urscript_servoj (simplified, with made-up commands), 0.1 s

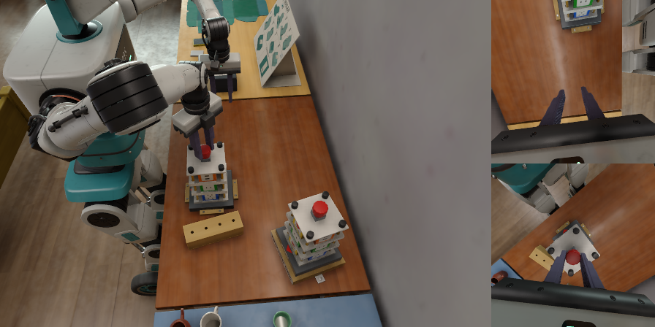R joints 135 27 -129 129 -64 57 127, 318 -119 226, 0 0 -100, 72 69 0, 35. L joints 92 43 -95 119 -90 87 -14, 380 150 179, 0 0 -100, -100 0 0, 41. Torso joints 386. Base. Camera 391 -721 931, 5 61 -79, 100 -9 -1
right: servoj([2.3492, 0.4786, -2.2430, 2.2588, -1.1244, 0.9945, 2.2192])
right: rq_move(185)
left: servoj([1.6027, 0.7430, -1.6512, 2.0824, -1.5786, 1.5106, -0.2370])
left: rq_move(173)
set_torso([0.386])
set_base([0.000, 0.000, 0.0000])

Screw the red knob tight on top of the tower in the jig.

right: servoj([2.4166, 0.4178, -2.3119, 2.2552, -1.0590, 0.9255, 2.6391])
right: rq_move(193)
left: servoj([1.6022, 0.7436, -1.6514, 2.0822, -1.5790, 1.5100, -0.2378])
set_base([0.000, 0.000, 0.0005])
